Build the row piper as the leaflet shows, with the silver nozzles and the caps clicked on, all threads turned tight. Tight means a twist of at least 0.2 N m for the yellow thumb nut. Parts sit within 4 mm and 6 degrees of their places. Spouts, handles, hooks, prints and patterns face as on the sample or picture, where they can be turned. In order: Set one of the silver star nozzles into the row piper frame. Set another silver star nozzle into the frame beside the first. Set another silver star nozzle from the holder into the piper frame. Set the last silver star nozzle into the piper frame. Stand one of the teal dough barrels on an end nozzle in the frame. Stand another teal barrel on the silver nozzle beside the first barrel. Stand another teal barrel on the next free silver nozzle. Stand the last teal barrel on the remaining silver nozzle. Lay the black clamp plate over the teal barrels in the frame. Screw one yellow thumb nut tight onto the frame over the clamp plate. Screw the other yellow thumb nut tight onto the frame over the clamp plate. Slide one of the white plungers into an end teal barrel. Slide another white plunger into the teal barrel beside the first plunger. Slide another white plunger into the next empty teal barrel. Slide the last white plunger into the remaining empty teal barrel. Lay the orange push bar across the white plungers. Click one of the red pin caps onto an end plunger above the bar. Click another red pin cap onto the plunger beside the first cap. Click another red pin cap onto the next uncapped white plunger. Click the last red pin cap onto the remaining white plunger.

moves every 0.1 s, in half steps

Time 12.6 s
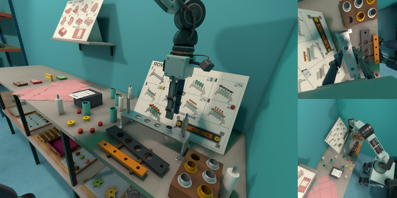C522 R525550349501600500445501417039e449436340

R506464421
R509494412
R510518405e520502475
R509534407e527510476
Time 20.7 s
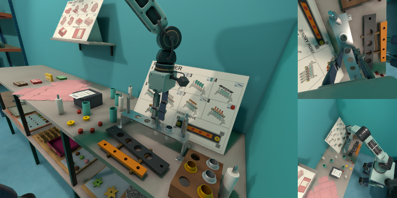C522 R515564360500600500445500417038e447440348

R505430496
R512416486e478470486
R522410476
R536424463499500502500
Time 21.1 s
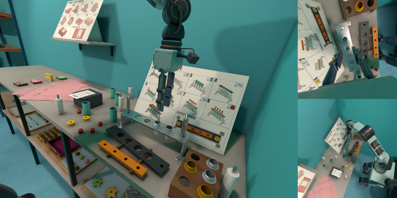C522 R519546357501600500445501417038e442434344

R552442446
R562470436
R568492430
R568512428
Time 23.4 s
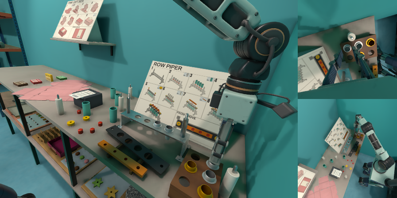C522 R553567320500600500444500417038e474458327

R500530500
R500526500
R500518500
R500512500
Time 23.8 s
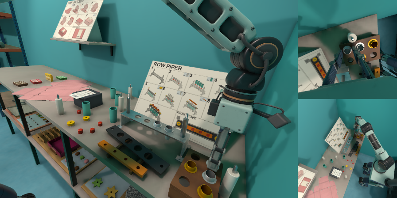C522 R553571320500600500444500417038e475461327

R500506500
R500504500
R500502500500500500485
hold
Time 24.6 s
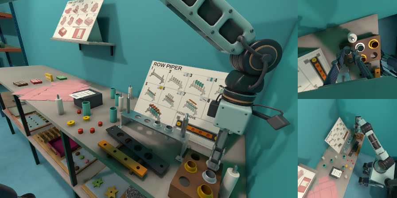C522 R553572320499600500444500417026e476462327

R500464500
R500448500
R500440500
R494428506
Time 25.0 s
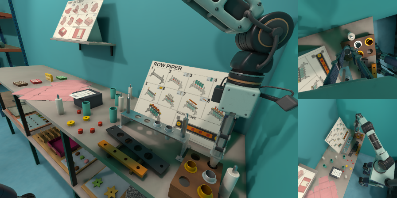C522 R553560320500600500444500417026e473456327

R485420515
R468416530
R453424545e445444530
R438438560
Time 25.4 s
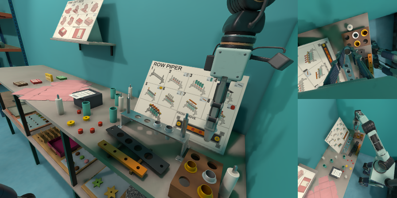C522 R545543328500600500445500417026e464445330

R429458568
R425474571
R424484573
R426490574
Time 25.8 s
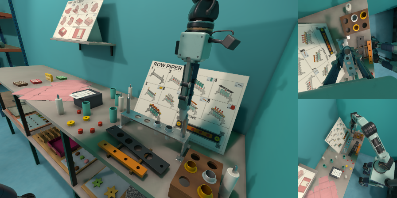C522 R529537344500600500445500417026e450434337

R423498575
R423508575
R424518573
R429536568
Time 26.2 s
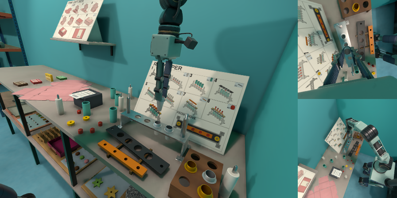C522 R513540360500600500445500417026e438429342

R442552557
R460562540
R478560524
R490546510
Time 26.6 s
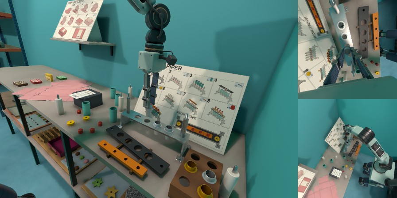C522 R505552367500600499445499417026e435431347

R498526504
R498514499
R500506500
R500502500
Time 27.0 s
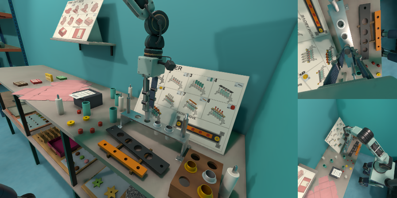C522 R504556368500600500445500417026e437433348

hold
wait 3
R501512498
R501526498
R500534500
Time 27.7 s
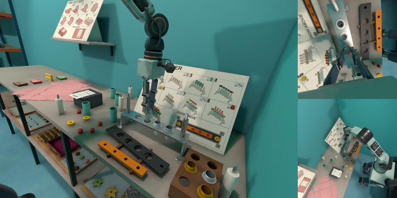C522 R505559367500600500445500417026e438434349

R500536500
R500534500
R500530500
R500520500
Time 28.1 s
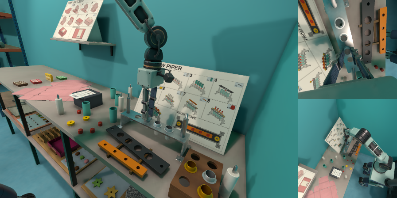C522 R504566368500600500445499417026e441438351

R500514500
R500508500
R500504500
hold
hold
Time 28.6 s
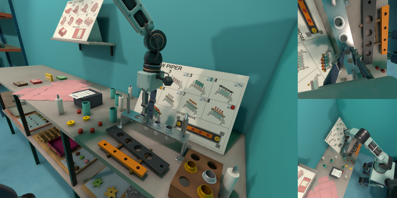C522 R504568368500600500445500417026e441439351

R500502500500500500512
hold
hold
hold
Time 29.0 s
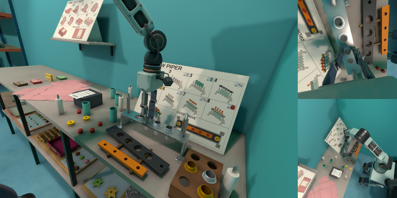C522 R504568368500600500445500417038e442439351

R500490500
R501474498
R506454489
R519440474
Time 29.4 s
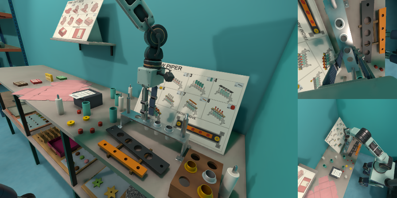C522 R505563367500600500445500417038e440436350

R532440454
R544452435
R553466424
R559478420
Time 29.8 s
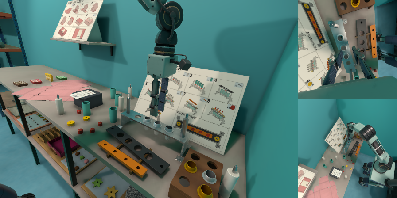C522 R514552354500600500445500417038e442432342

R557486419
R559492416e538514475
R558496418
R558498418
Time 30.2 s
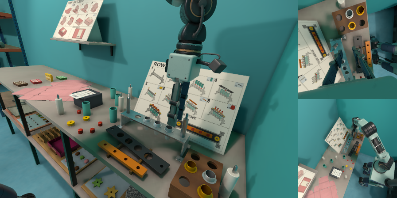C522 R527550336499600500445500417038e451435336

R561502417
R558510418
R556522421
R550538429499500497500
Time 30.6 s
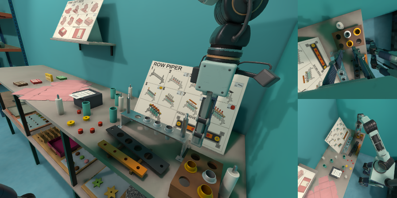C522 R538551320499600500445500417038e462441328

R539546444
R525548466
R513540484
R506528494
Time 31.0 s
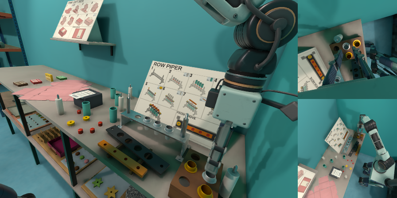C522 R545562309500600500445500417038e470449324

R501516498
R500508500
R499504502
hold
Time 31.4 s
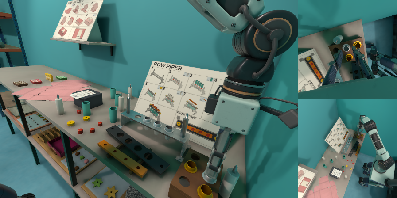C522 R546564309500600500445500417038e470450324

hold
hold
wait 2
R504512502
R507526504
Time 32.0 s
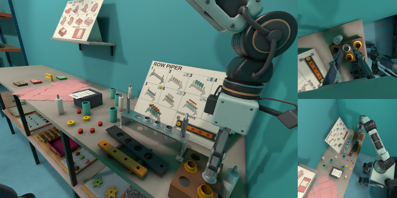C522 R546565309500600500445500417038e471451324

R508532502
R503530499
R500520500
R500512500
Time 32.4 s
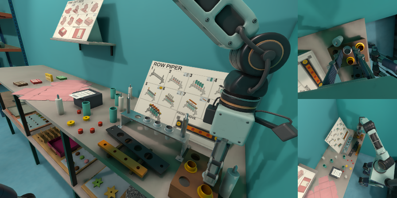C522 R547571310500600500445500417038e473454324

R500508500
hold
R500502500
R500500500500500500485
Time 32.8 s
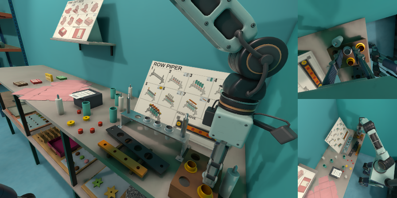C522 R546572310500600500445500417038e473455324

hold
hold
hold
R500496500500500500494
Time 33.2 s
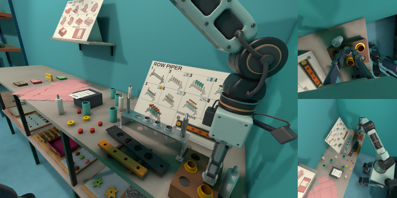C522 R546572310500600500445500417027e473455324

R500482500
R500464500
R498450499
R496444503
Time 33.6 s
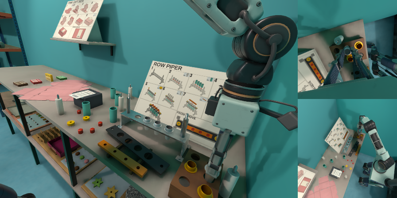C522 R546564309500600500444500417026e471451324

R485442519
R467446539
R451460562
R438474578
